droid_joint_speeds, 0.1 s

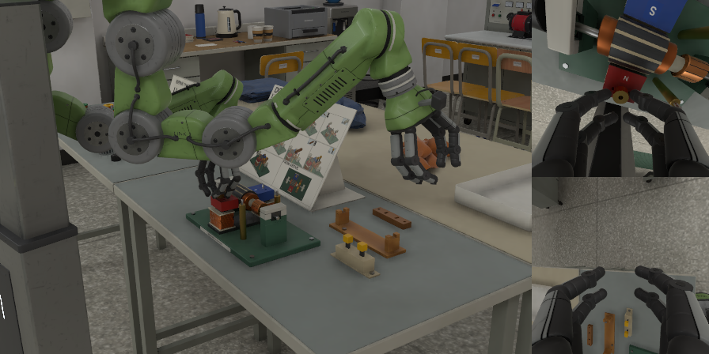R joints 55 -7 84 57 128 137 -95, 373 -614 1122, 25 -35 -90, -94 15 -32, 41, tips 19 -29 147, 18 29 147, -18 29 147, -18 -29 147. L joints -32 -21 69 63 79 -162 -157, 369 -11 918, -16 -1 -99, 10 -99 0, 25, tips 18 20 147, 18 -21 147, -18 -11 144, -18 12 144. Torso joints 751. Base. Camera -551 -1173 1488, 64 69 -34, 72 -69 -2

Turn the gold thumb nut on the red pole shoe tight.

[0.00, 0.00, 0.00, 0.00, 0.00, 0.00, 0.00, 0.67, 0.000, 0.000, 0.000, 0.000, 0.000, 0.000, 0.000, 0.000, 0.000, 0.000, 0.000, 0.000, 0.04, -0.15, 0.09, 0.10, -0.29, 0.46, 0.71, 0.78, 0.000, 0.000, 0.000, 0.000, 0.015, -0.009, 0.000, -0.013, 0.004, 0.000, 0.000, 0.000, 0.000, 0.000, 0.000, 0.00]
